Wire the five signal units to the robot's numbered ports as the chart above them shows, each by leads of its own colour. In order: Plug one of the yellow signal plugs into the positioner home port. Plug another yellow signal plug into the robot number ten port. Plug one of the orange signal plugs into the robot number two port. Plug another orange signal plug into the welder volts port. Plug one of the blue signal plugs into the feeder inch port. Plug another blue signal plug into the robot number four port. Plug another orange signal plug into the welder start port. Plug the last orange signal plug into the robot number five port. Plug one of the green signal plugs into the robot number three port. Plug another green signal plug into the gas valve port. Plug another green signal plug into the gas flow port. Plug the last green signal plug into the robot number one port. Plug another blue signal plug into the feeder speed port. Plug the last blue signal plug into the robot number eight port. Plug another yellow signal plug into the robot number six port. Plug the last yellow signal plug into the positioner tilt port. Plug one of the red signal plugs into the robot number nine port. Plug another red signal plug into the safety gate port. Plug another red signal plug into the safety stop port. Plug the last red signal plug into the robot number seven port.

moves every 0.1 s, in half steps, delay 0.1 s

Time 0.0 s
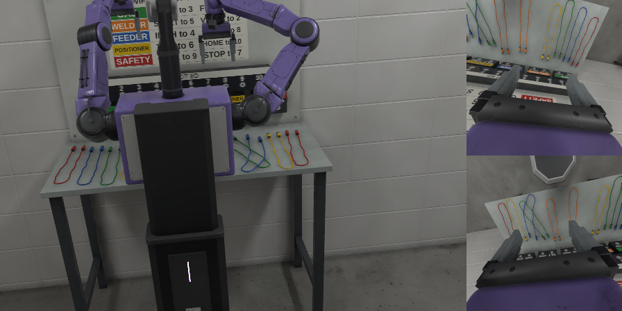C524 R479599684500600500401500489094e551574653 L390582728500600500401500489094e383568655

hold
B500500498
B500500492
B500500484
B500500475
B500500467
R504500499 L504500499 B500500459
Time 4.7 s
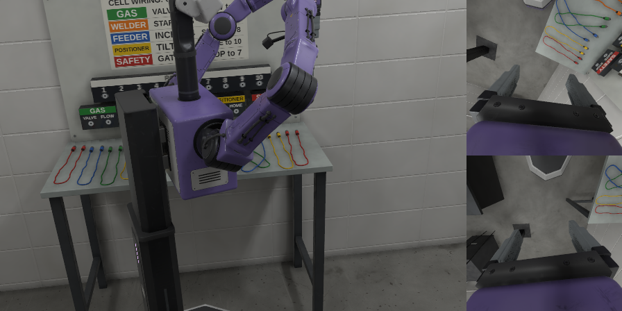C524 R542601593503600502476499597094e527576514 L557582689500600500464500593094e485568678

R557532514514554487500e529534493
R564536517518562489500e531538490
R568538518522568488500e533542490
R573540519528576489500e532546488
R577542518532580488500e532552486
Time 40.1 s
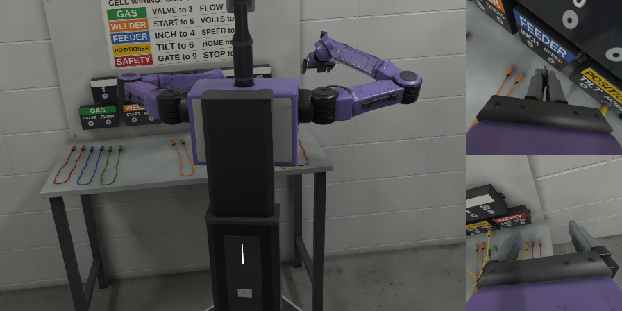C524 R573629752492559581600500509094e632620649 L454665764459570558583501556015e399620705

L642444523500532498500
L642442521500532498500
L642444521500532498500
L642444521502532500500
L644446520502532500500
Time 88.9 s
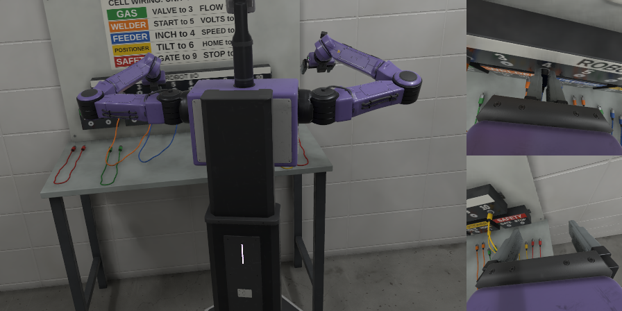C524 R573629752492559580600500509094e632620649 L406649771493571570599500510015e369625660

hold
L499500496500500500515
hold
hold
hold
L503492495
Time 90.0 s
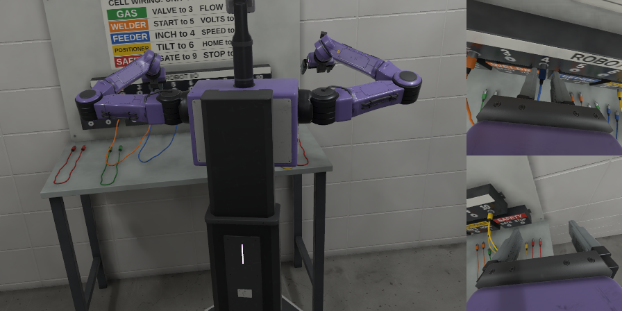C524 R573629752492559581600500509094e632620649 L407644766493571570599500511030e369625658

R502500500 L566492437500492500500
L571504442500490500500
L573516452500490500500
L574530462500490500500
L575542476500490500500
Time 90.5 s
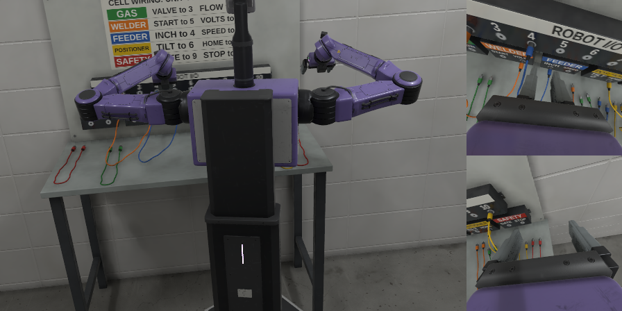C524 R573629752492559581600500509094e632620649 L420643754489571570599500516030e369624657

L575554488500490500500
L573566499500490500500
L572578507500490500500
L572592513500490500500
L569602520500490500500
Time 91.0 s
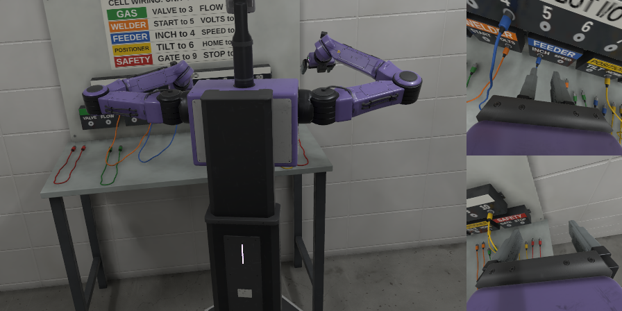C524 R573629752492559581600500509094e632620649 L436657753483571568597500524030e373624672

Re500498500 L564614525500492500500e545528587
L560622530500492500500
L557630532500492500500
L553632533502492500500
L546620530
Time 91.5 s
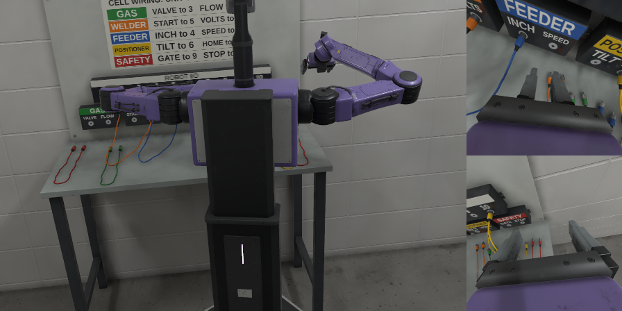C524 R573629752492559581600500509094e632620648 L448681759478571567595500530030e383630689

L535598524502496500500
L523566516500498500500
L512536508
hold
hold
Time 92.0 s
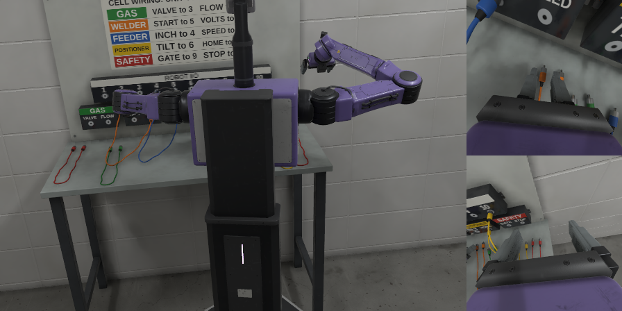C524 R573629752492559581600500509094e632620648 L452694762477571567595500532030e389635696

hold
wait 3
L498506502
L497514507
L494528513500502500500
L493536518
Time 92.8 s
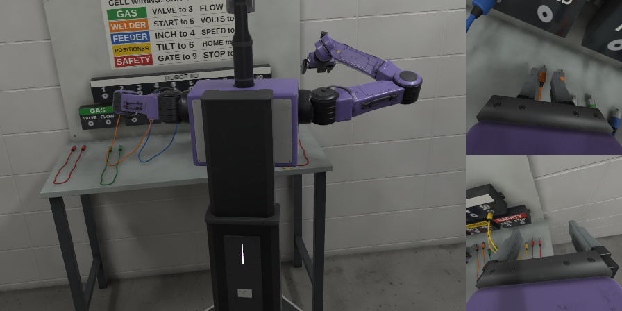C524 R573629752492559581600500509094e632620648 L452696763477571567595500532030e389636696

L493538518
L494532513
L498520509
hold
hold
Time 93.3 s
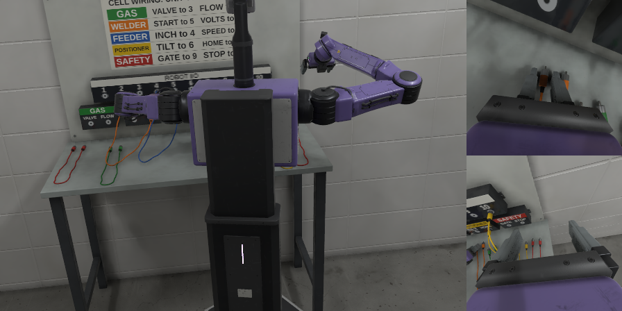C524 R573629752492559581600500509094e632620648 L451702766478571567595500531030e390638696

L500500500500502500471
hold
hold
hold
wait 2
L502484491e495500495
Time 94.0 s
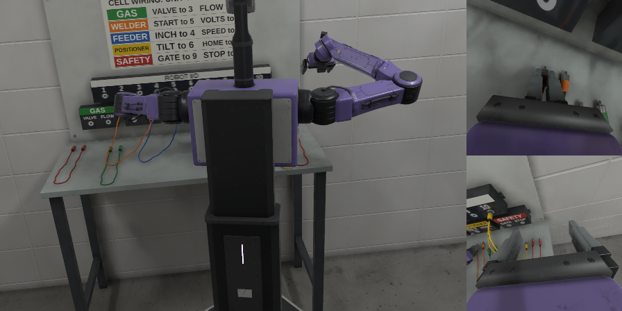C524 R573629752492559581600500509094e632620648 L451702766478571567595500531014e390638696

L503464483
L500438476
L493414473
L481394473500500500500
L469378475500502500500
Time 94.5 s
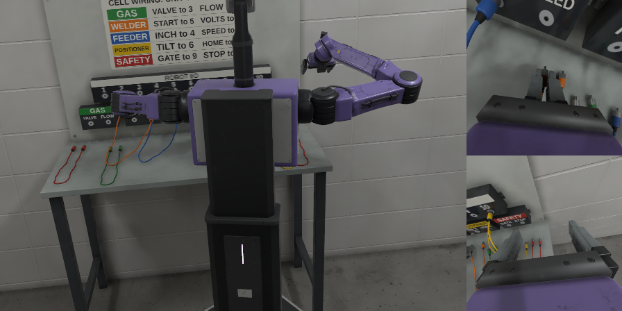C524 R573629752492559581600500509094e632620648 L451690762479571568595500530014e386634693

L459368477
L455362476500502500500
L455360476500502500500
L455360476500502500500
L453364478500504500500
